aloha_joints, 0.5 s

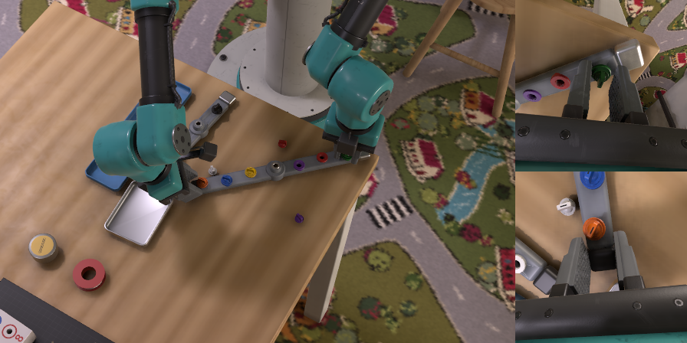R joints -3 70 46 9 74 70, 787 -142 22, -18 46 -87, 93 38 0, 27. L joints -12 52 95 -31 41 -156, 679 137 34, 0 0 -100, 21 98 0, 22. Camera 1473 47 1301, -50 -5 -87, -13 99 2
[-0.202, 0.905, 1.661, -0.536, 0.719, -2.715, 0.23, -0.054, 1.224, 0.803, 0.155, 1.298, 1.214, 0.29]

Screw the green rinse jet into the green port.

[-0.203, 0.904, 1.662, -0.540, 0.720, -1.653, 0.23, -0.055, 1.224, 0.803, 0.154, 1.298, 1.214, 0.00]
